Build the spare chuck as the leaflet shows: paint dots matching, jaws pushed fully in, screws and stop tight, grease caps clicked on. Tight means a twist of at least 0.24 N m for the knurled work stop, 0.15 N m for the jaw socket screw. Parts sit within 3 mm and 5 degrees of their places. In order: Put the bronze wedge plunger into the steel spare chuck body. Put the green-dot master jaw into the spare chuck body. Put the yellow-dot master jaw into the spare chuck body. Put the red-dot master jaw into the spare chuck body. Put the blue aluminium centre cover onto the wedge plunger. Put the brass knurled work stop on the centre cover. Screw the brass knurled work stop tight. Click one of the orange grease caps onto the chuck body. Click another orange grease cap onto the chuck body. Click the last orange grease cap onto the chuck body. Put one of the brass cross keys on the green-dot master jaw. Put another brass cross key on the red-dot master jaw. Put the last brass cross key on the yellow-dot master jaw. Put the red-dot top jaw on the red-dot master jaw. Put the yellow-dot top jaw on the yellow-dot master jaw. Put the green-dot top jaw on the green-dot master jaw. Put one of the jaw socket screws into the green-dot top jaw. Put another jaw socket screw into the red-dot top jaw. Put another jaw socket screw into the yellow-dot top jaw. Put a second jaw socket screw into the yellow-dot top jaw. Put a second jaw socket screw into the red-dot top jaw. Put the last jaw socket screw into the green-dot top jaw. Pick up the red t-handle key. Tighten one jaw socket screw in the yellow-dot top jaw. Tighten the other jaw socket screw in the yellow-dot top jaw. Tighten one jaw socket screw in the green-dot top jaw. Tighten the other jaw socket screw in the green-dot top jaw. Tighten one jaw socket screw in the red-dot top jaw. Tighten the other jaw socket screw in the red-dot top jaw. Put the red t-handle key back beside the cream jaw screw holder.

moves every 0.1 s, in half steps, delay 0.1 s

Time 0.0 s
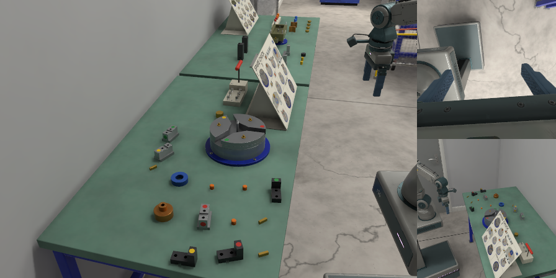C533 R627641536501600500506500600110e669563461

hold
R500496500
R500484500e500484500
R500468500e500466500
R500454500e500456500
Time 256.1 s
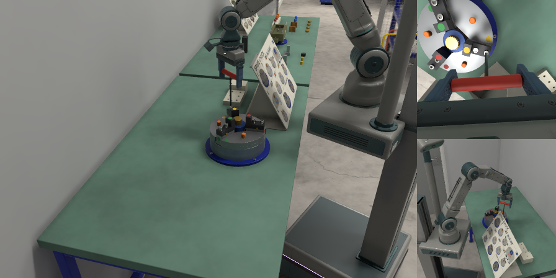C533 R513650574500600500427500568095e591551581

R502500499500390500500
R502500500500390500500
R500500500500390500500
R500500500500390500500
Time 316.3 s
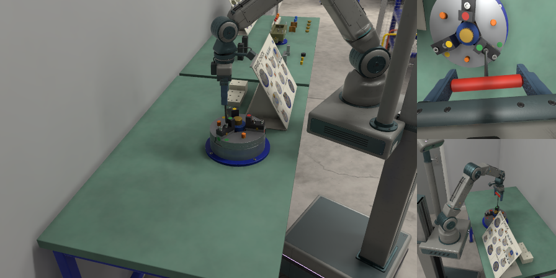C533 R507650542500600500494500400095e582557572

R500512498
hold
R500502500
hold
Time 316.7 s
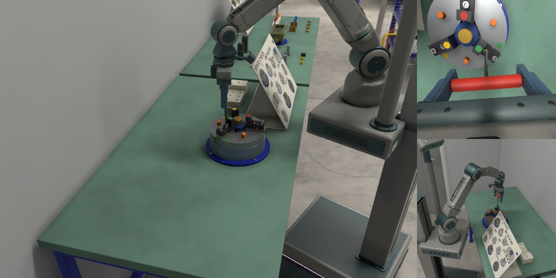C533 R507652542500600500494500400095e582557571

hold
R498500500500516500500
R498502501500536502500
R500502502500566502500
R500502502500594502500e509498473
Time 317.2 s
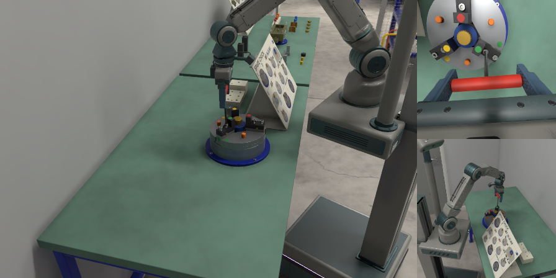C533 R507652542500600500481500402095e582557571

R500502502500606500500
R500502502500608500500
R500502502500608502500
R501502502500606502500
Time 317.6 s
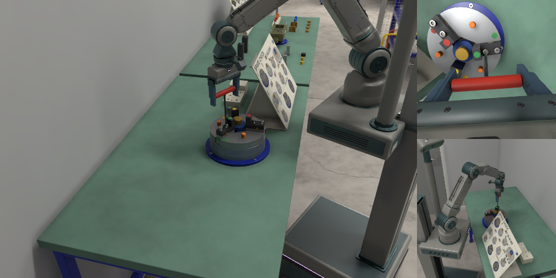C533 R507653543500600501413501450095e584557564

R500502500500606502500e507500471
R500502500500608502500
R500502500500608502500
R500502502500608502500
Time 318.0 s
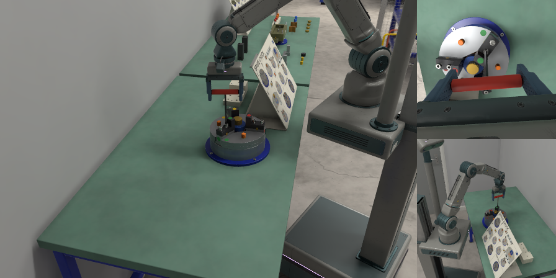C533 R508653543501600501402501518095e585557560

R502500500500608502500
R502500500500608502500e508502469
R500500500500608500500
R500500498500608500500
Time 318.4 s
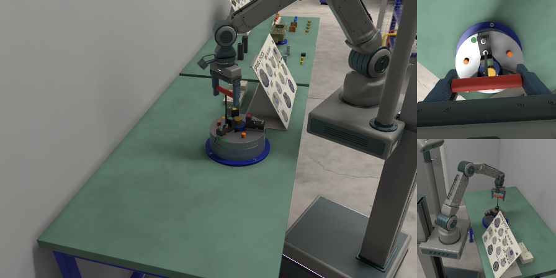C533 R508653543501600500446500584095e587557555

R500500498500606500500
R502500499500606502500
R501500496500608500500e508508467
R501500496500608500500
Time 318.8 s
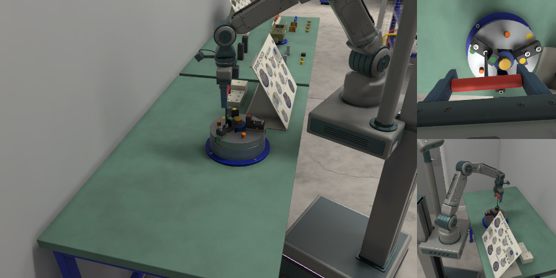C533 R508653543501600499534500594095e588559547

R499500496500606500500
R499500498500606502500
R499500498500608502500
R497500497500608502500e505516464
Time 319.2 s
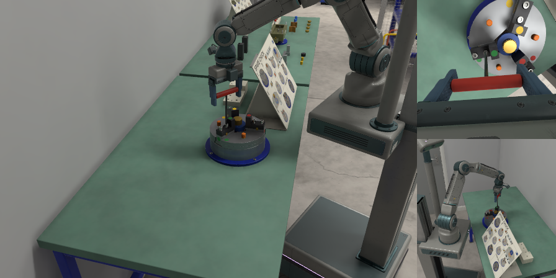C533 R508653542501600500592499540095e589561541

R497500497500608502500
R496500499500606502500
R496500499500606502500
R496498501500598502500
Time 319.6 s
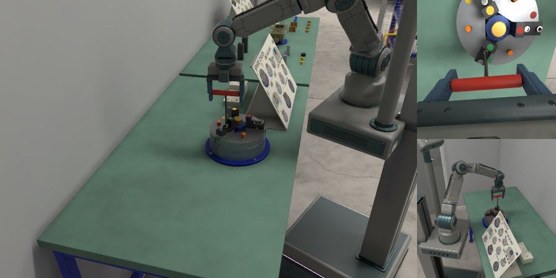C533 R508653542501600499592499461095e590565533

R496490499500548502500
R498482500500488502500e506494501
R501484502500436502500e504486516
R504494501500404500500
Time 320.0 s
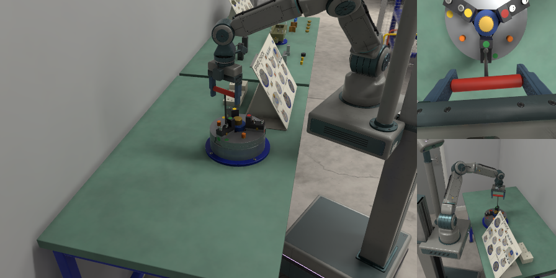C533 R507651542500600499579500439095e591565532

R504500501500392500500
R503498503500390500500
R503498503500390500500
R503500503500390500500
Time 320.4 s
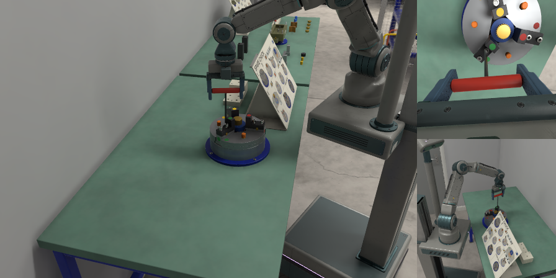C533 R508650542500600499599500512095e590561539

R501500502500390500500e497490526
R501498502500390500500
R501498502500390500500
R501500504500390500500
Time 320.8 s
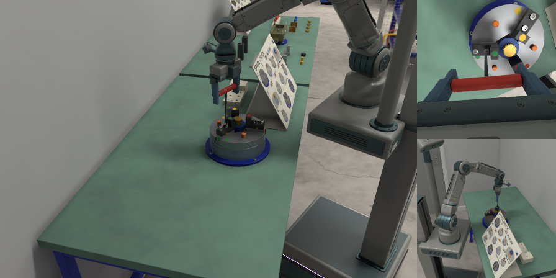C533 R508650542501600499549500587095e589558548

R501500504500390500500
R499498504500390500500e494494523
R497498503500388500500
R498500501500388500500
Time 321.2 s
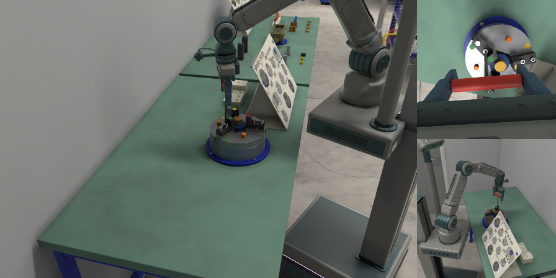C533 R508650543501600500468500595095e588557554

R498500501500390500500
R498498501500390500500
R496498499500390500500e495498521
R496500499500390502500
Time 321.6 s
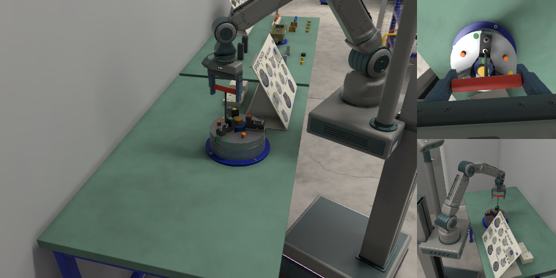C533 R507650543501600501408500540095e586556559

R498500500500390500500
R498498500500390500500
R497498497498390500500e495502521
R499500498498390500500
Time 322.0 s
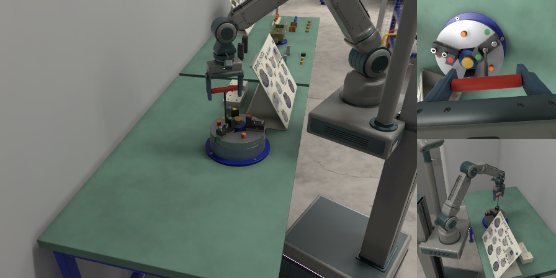C533 R507650543500600501409500459095e585556565

R500500498500390500500
R500500498500394502500
R500502498500420502500
R500504498500452500500
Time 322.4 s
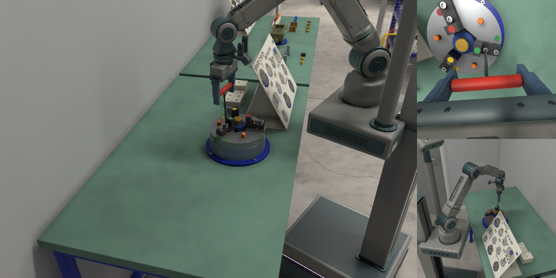C533 R507650542499600500466500406095e583556570

R500510498500476500500
R500514498
R500510500
R500504500
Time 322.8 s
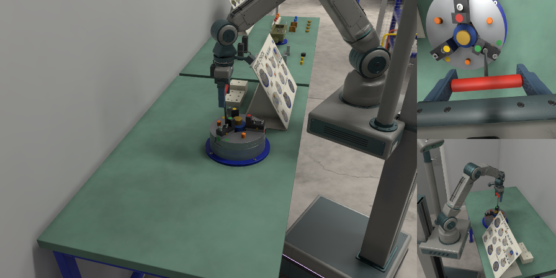C533 R507652542499600500481500402095e582557570

hold
R500500500
R500500500500502500500
R500502502500516500500
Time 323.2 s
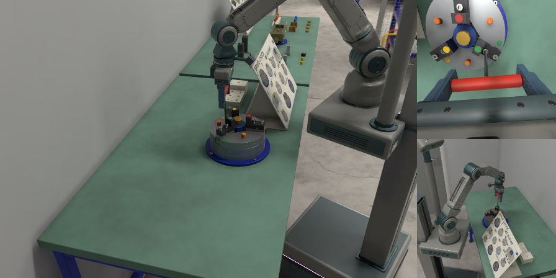C533 R507653542499600500480500402095e582557570

R500502502500534502500
R500502502500564502500e508496477
R500502502501590502500
R500502500502602500500
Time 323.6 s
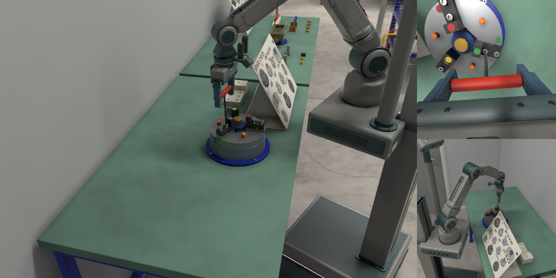C533 R507653543499600500447500415095e583557568

R500502502500604500500
R501502502500606502500
R502502500500606502500
R500502500500604502500e505502470
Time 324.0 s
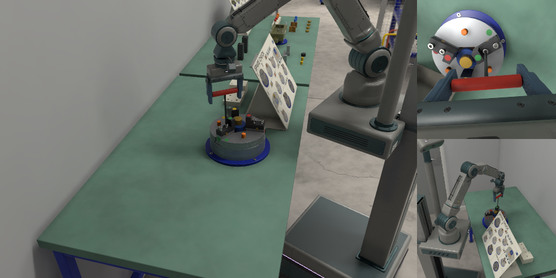C533 R507653543500600502402500478095e584557563

R500502500500604500500
R500502500500606502500
R500502500500606502500
R500502500500604502500
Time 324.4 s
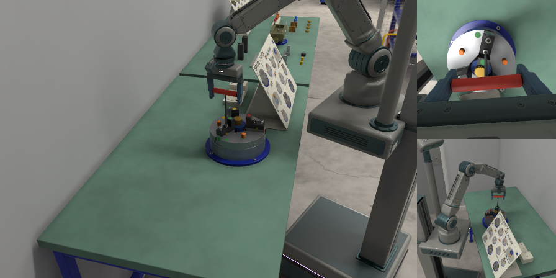C533 R508653543502600501422501563095e585557556

R500502498500604502500e507504471
R500500498500604502500
R500500498502604500500
R500500498500606500500
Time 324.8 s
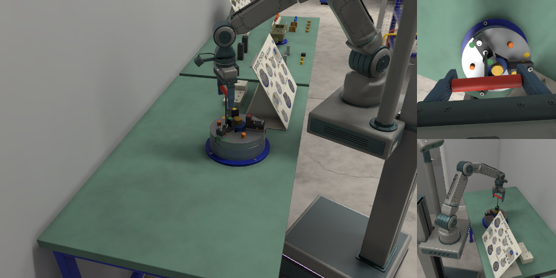C533 R508653543502600500480500598095e587558552

R500500498500606500500
R500500498500604502500e507508471
R500500498500604502500
R499500498500604502500
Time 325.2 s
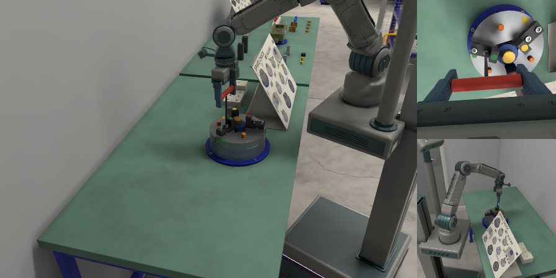C533 R508653543502600499556500583095e588560546

R499500498500604500500
R497500497500606502500e504512466
R497500497500606502500
R497500497500604502500
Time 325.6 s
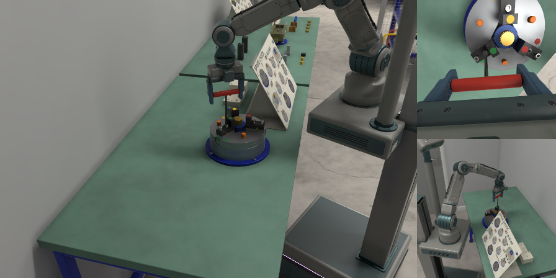C533 R508653542502600499598499518095e589562540

R496500499500604502500
R496500499500604502500e507518465
R496498499501594502500
R498490500501546502500
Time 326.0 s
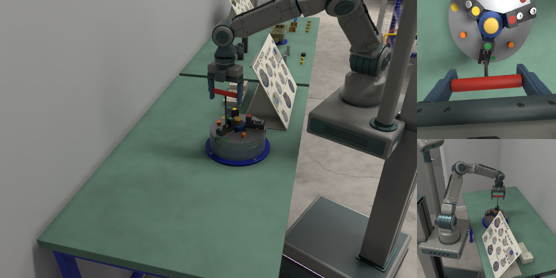C533 R508653542501600498582499443095e590566533

R500482500500488502500
R500482502500436502500
R502494500500404502500
R502500499500392500500
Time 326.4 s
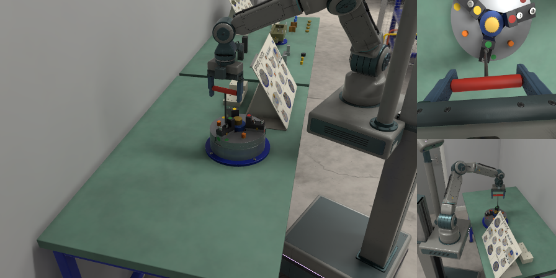C533 R507651542499600498596500470095e591563535

R504500501500390500500e497486530
R503500503500390500500
R503500503500390500500
R503498505500390500500
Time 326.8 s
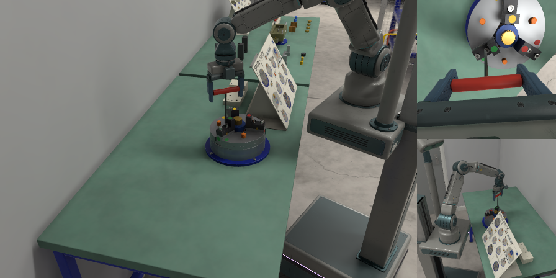C533 R508651542501600499586500551095e590560542

R503498505500390500500
R501500502500390498500e494494523
R500498502500390500500
R499498504500390500500
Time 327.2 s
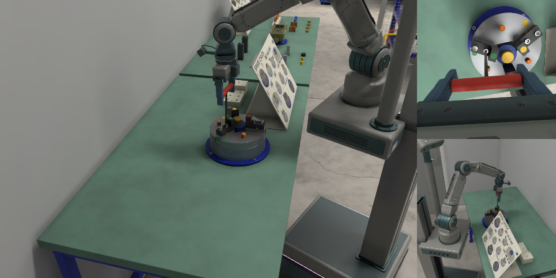C533 R508651542502600500520500598095e588558548

R499498506500390500500
R499500504500390500500e495496521
R498500501500390500500
R498500501500388500500
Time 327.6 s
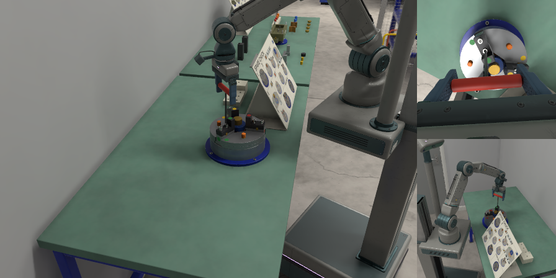C533 R508651543502600501441500581095e587557554

R495498503500388500500
R496498501500390500500
R498500500500390502500e497498520
R499500498500390502500
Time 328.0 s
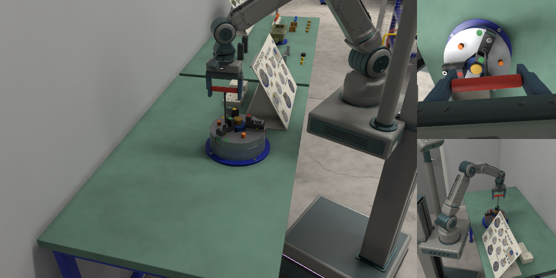C533 R507651543500600502400500509095e586556560

R499498498500390500500
R496498499500390500500
R496500499500390500500
R499500498500390500500
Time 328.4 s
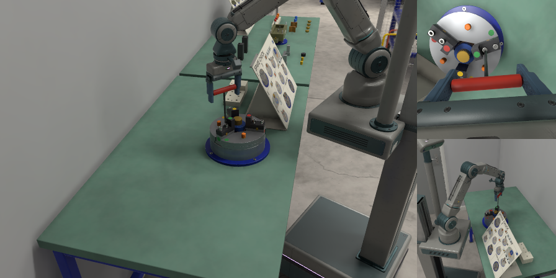C533 R506650543499600502420500440095e585556564

R501500496500394500500e497498520
R500502498500420500500
R500504498500452500500
R500510500498478500500
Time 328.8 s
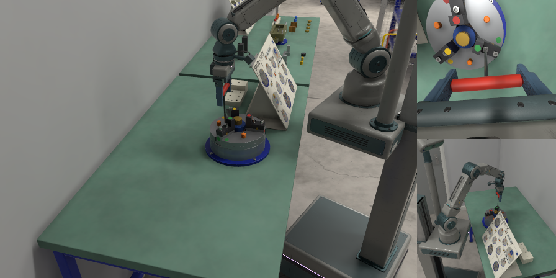C533 R506651542498600501478500403095e583556569

R502514500498492500500
R502510500
hold
hold
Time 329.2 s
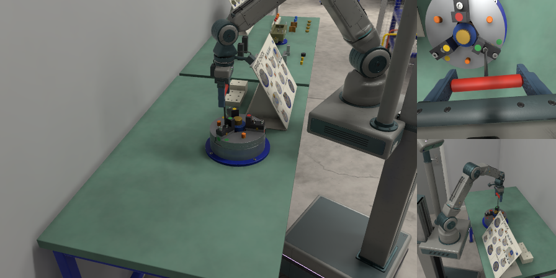C533 R506652542498600500481500402095e583556569

R502498500
R502488500
R500486500
hold
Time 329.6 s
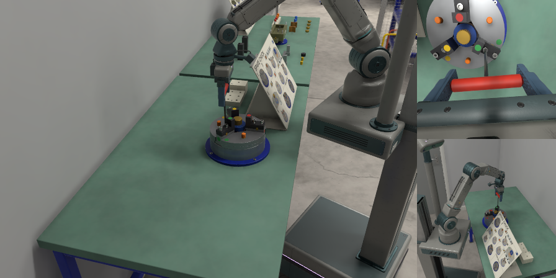C533 R506650542499600500481500402095e583556570

hold
hold
R502504500502494500500
R504510501502488500500
R502514499
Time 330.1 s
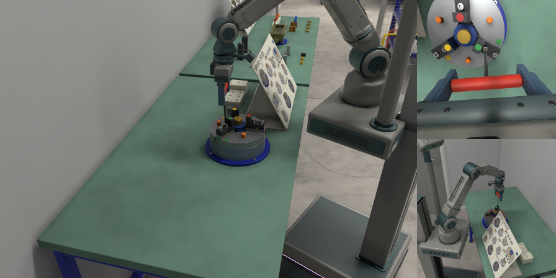C533 R506650542498600500483500401095e583556569

R500512500
R500508500
hold
hold
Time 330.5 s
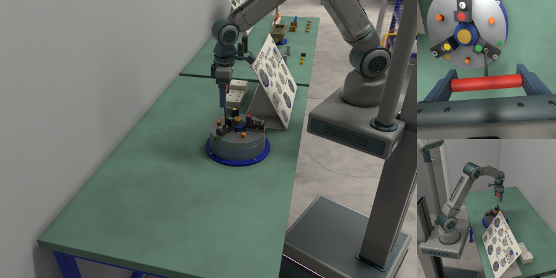C533 R507652542498600501486501401095e583556570

R502496500
R502488500
R500486500
hold
R500498500
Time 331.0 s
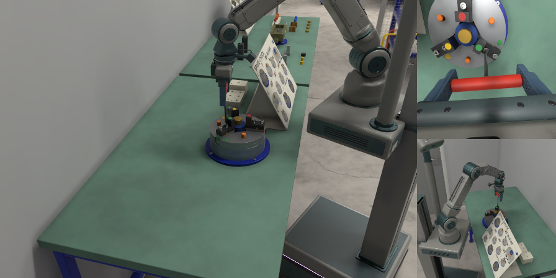C533 R507650542498600501486500401095e584556570

hold
hold
R500504500
R500510500
R502514500
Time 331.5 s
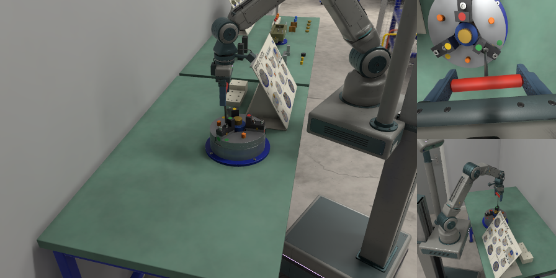C533 R507651542498600501486500401095e583556570

R502512500
R500508500
hold
hold
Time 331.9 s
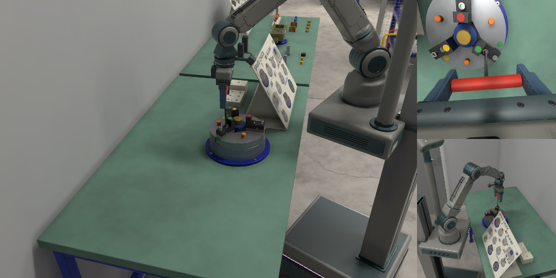C533 R507653542499600500486500401095e583557570

R500498500500500502500
hold
hold
R498500501500514500500
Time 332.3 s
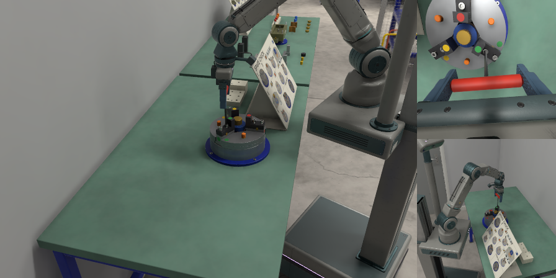C533 R507653542498600500486500401095e583557570

R498502501500536500500
R500502502500566500500e503500478
R500502502500592502500
R501502502502604500500
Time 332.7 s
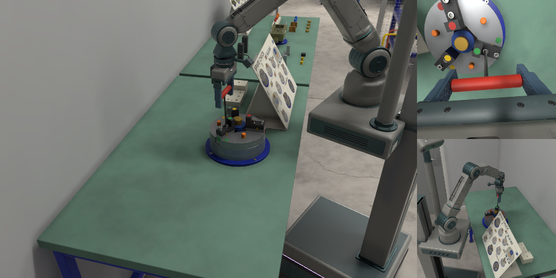C533 R507653543499600501443500418095e583557566

R501502502500606500500
R501502502500606500500
R502502500500606500500e505502470
R502502500500606500500
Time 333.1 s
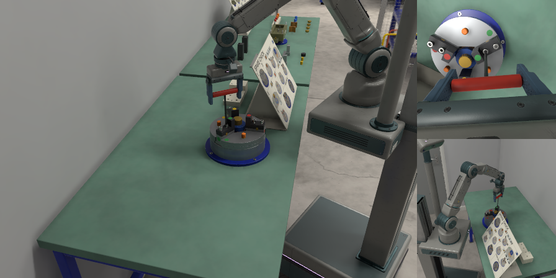C533 R507653543500600502403500474095e584557563

R502502500500606502500
R502502500500606502500
R500502500500606502500e505504472
R500502500500604500500
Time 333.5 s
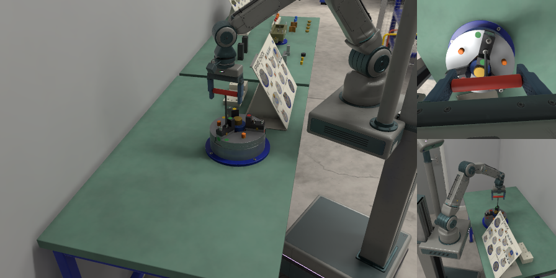C533 R508653543501600501420500560095e586557555

R500502500500604502500
R500500500500606502500
R502500499500606502500e507506471
R500500498500606500500
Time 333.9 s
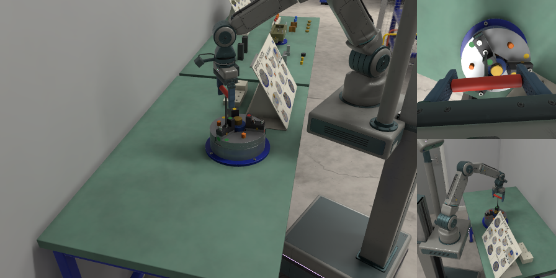C533 R508653543502600500487500599095e587558550

R500500498502606500500
R500500498500606500500
R500500498500606502500e506508468
R500500498500606502500
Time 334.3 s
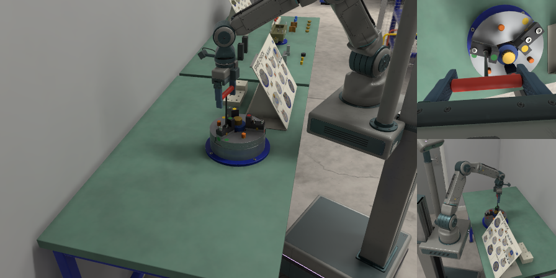C533 R508653543502600499562500578095e588560544

R499500496500606502500
R497500497500606500500
R497500497500606502500e504518466
R497500497500606502500
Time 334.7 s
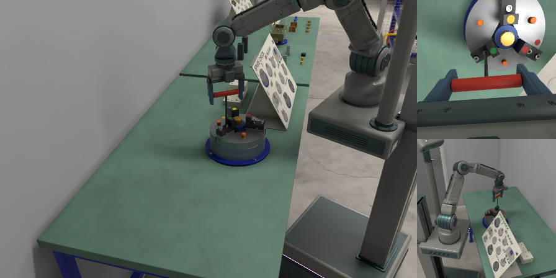C533 R508653542502600499598499519095e589562539

R497500497500606502500
R496500499500606502500
R496498501501596502500e504518466
R498490501501546502500
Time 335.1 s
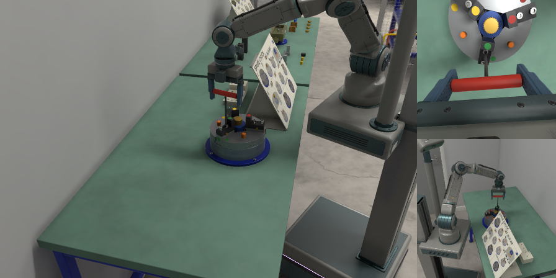C533 R508653542500600499578499437095e590567530

R500482500501486502500
R502484500500436502500
R504494501500404500500
R502500500500392500500e496484532
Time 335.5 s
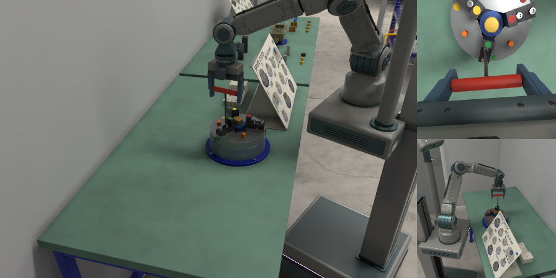C533 R508651542500600499596500470095e591564534

R504500501500390500500
R503498503500390500500
R503498505500390498500
R501500504500390498500e493488529
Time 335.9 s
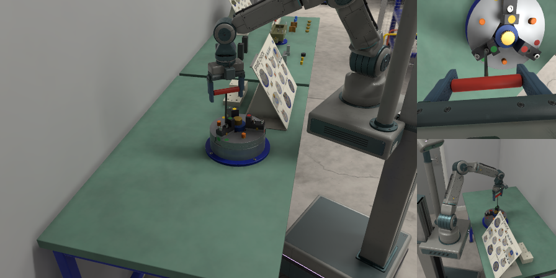C533 R508651542501600499586500551095e590560541

R501500502500390500500
R501498502500390500500
R501498504500390500500e495494528
R499500504500390500500
